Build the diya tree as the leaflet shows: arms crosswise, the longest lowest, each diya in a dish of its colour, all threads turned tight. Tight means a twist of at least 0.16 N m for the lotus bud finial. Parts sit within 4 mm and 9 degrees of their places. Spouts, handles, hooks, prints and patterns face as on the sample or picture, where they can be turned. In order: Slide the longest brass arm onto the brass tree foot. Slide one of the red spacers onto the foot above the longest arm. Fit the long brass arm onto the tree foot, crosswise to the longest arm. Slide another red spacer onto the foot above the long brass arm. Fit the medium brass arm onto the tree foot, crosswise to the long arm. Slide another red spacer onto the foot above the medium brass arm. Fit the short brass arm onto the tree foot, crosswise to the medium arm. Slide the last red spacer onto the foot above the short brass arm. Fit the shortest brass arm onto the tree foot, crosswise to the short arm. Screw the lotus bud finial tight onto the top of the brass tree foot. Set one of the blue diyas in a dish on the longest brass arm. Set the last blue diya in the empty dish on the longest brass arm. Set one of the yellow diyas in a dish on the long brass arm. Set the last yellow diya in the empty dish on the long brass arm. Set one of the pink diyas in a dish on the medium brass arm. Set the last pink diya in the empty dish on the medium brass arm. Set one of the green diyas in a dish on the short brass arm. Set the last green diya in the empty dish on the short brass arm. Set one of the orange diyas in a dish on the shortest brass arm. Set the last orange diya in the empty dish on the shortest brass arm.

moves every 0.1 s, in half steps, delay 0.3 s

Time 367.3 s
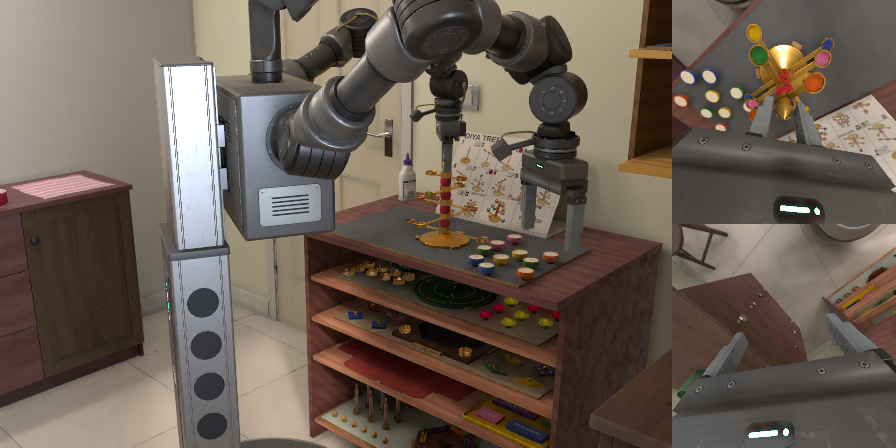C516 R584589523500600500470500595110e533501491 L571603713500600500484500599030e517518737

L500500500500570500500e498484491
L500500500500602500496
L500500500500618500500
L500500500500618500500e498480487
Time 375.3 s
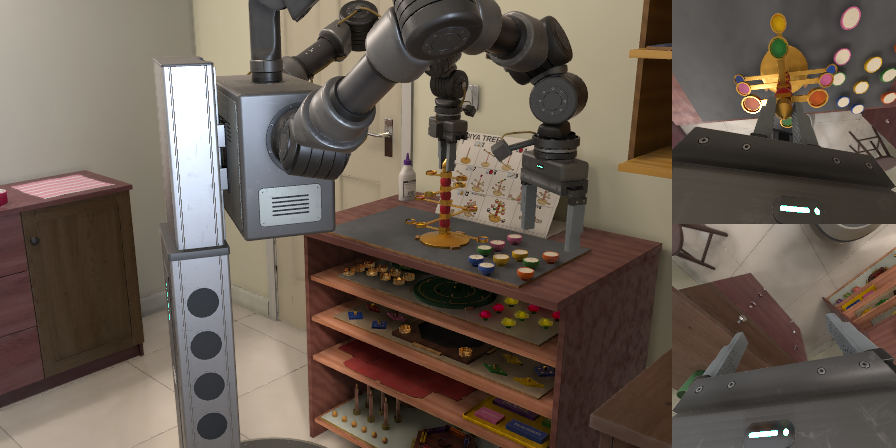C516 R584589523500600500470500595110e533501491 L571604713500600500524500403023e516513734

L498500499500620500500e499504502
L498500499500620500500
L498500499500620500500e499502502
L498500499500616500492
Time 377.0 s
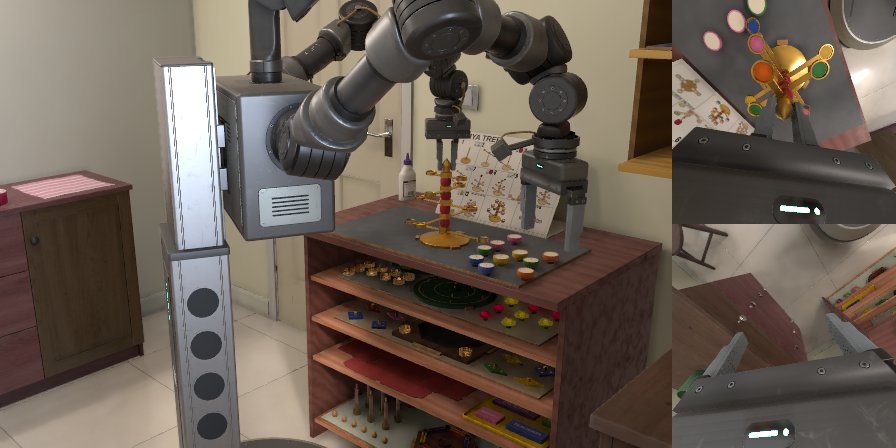C516 R583589523500600500470500595110e533502491 L571604713500600500400500495033e516513734

L499500502500382500500
L498500499500380500500e502516509
L500500500500378500500e499504504
L499500498500380500500e500498500
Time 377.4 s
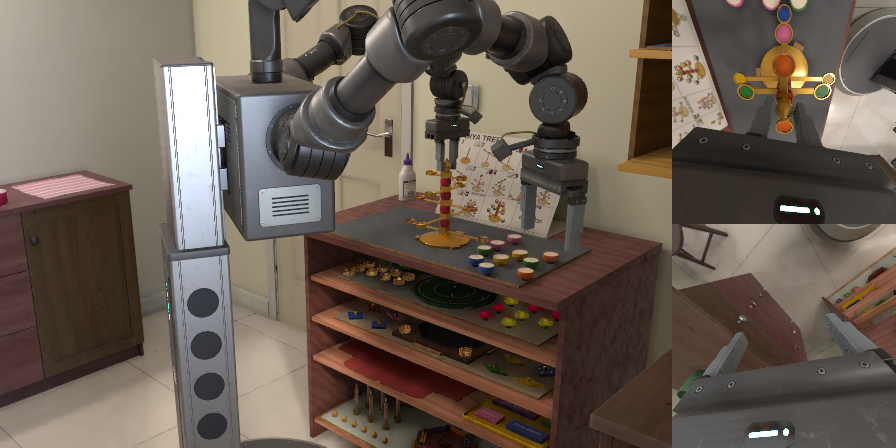C516 R583589523500600500470500595110e533502491 L571604713500600500427500432030e516517736

L500498500500380500500e500500500
L500500500500380500500e498496499
L500500500500378500500
L500500500500380500500e500498500
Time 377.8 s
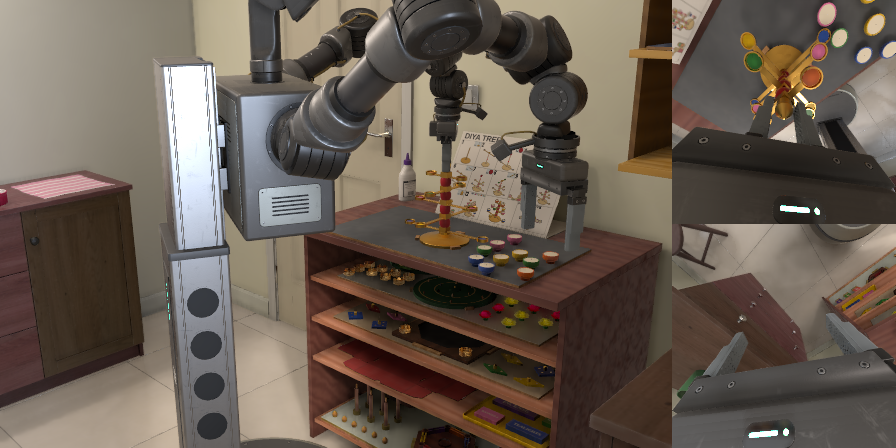C516 R583589523500600500470500595110e533501491 L571604713500600500499500400030e517518737

L500500500500380500500e500500500
L500498500500380500500e498498499
L498500499500380500500e498498499
L498500499500380500500
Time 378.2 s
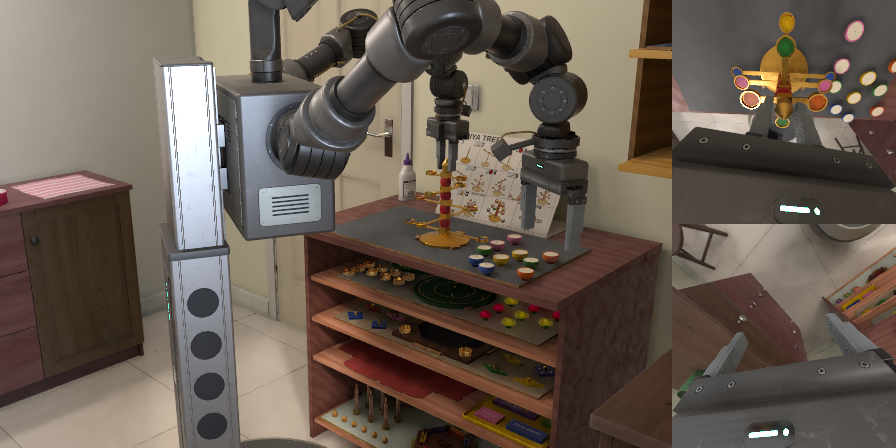C516 R584589523500600500470500595110e533501491 L571604713500600500572500431030e517518737

L500500500500380500500e500498500
L500500500500380500500e501498498
L500498500500380500500e501498498
L500500500500380500500e501498498
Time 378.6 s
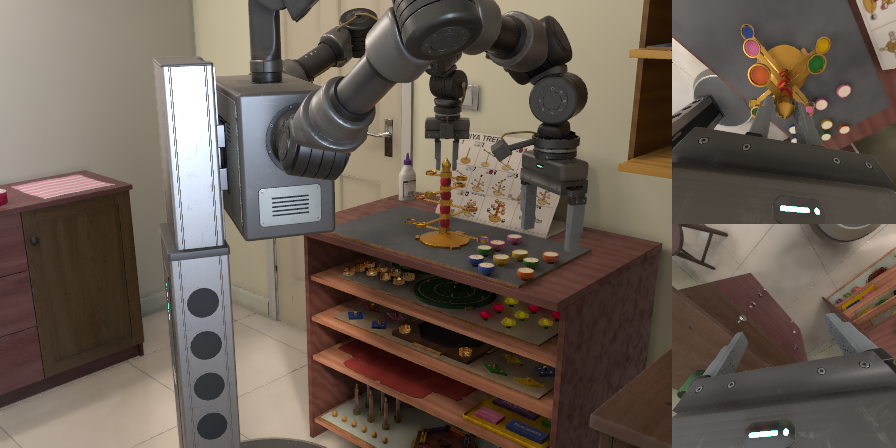C516 R583589523500600500470500595110e533501491 L571604712500600500600500504030e517518737

L500500500500380500500
L500500500500378500500e500500500
L500500500500380500500e498500501
L499498502500380500500
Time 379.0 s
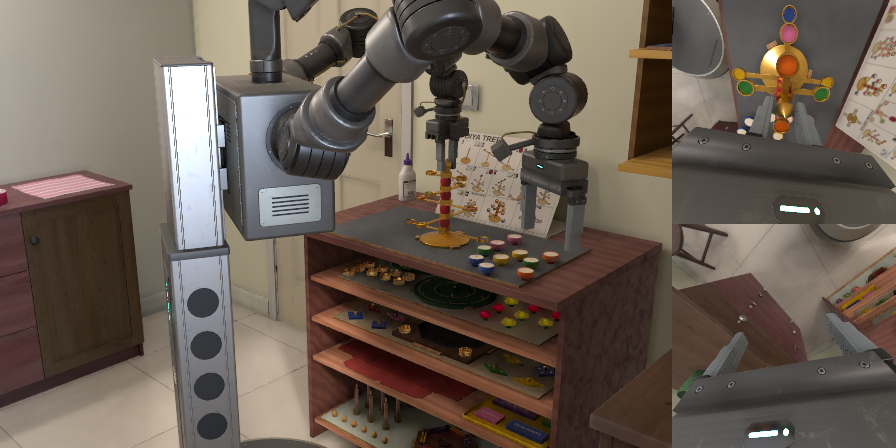C516 R584589523500600500470500595110e533501491 L571603713500600500566500575030e517518737

L498500499500382500491e499506504
L500500500500396500500
L500500500500422500500
L500500500498472499500e499500502
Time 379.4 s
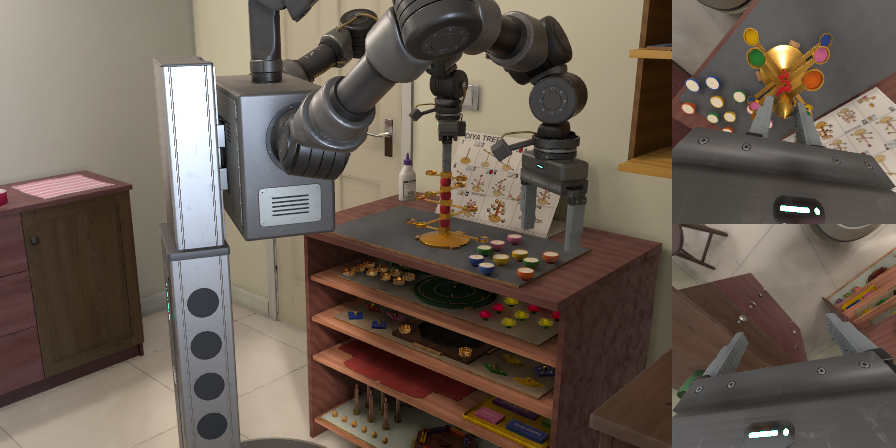C516 R583589523500600500470500595110e533502491 L571603713500600500491500600027e517519737

L500500500498522499500
L500500500500572500496
L500500500500602500500
L500500500500616500500e497480489
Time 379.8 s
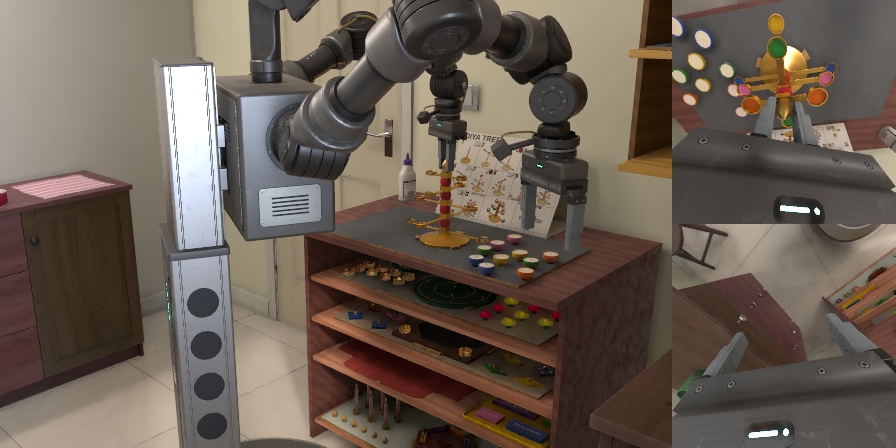C516 R583589523500600500470500595110e533501491 L571604713500600500466500594023e517519737

L500500500500620500500
L500500500500618500500
L500500500500620500500
L500500500500620500500
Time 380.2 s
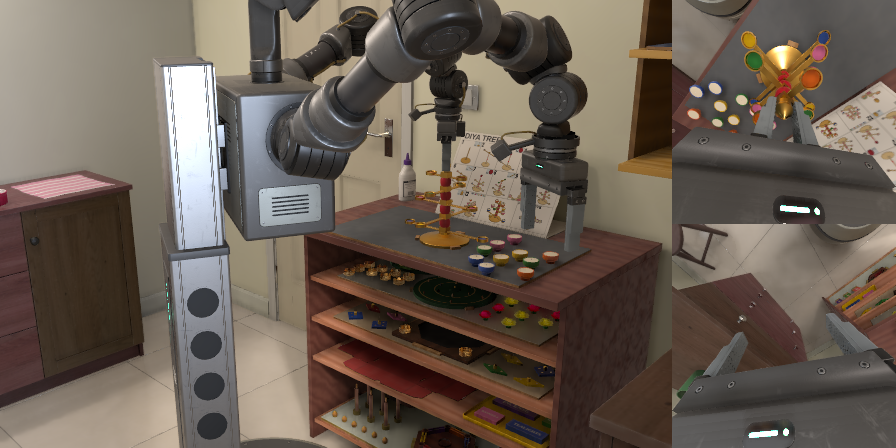C516 R583589523500600500470500595110e533502491 L571604713500600500537500593023e516516735

L501500498500622500500
L501500498500620500500e501504502
L501500498500620500500
L501500498500620500500e500508506
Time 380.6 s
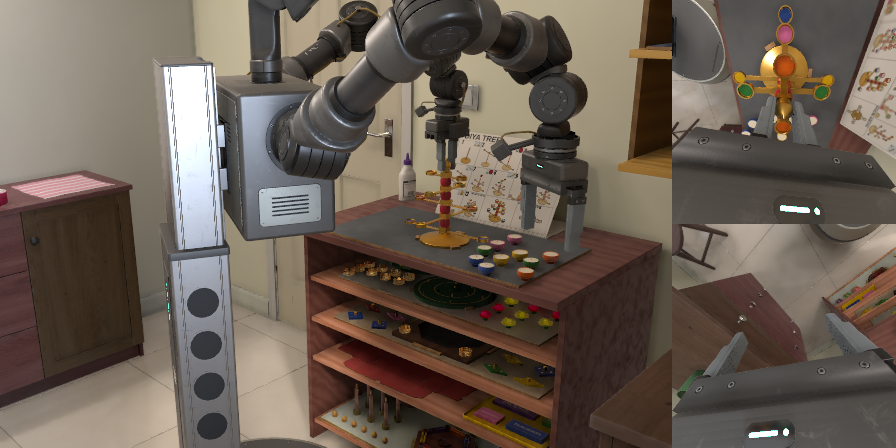C516 R583589523500600500470500595110e533502491 L571604713500600500593500538023e516513734

L499500498500622500500
L499500498500620500500e499504504
L498500499500620500500
L498500499500620500500e499502502
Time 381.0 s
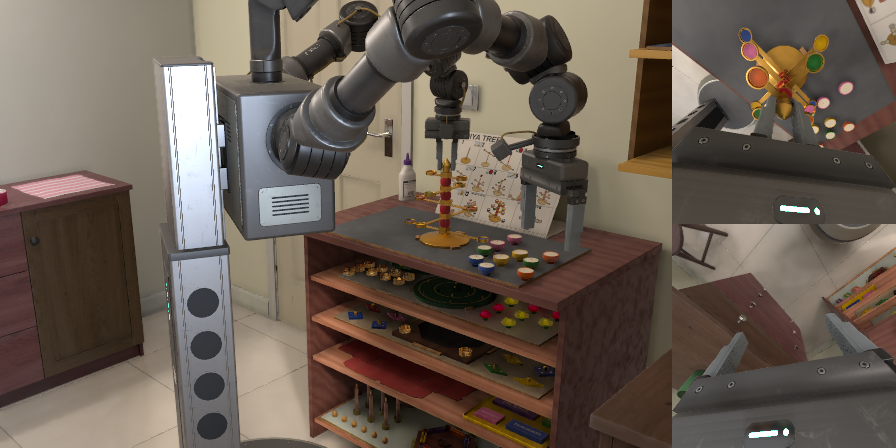C516 R584589523500600500470500595110e533501491 L571604713500600500591500458023e516514734

L498500499500620500500e499504504
L498500499500620500500
L498500499500622500500e501504502
L498500499500620500500
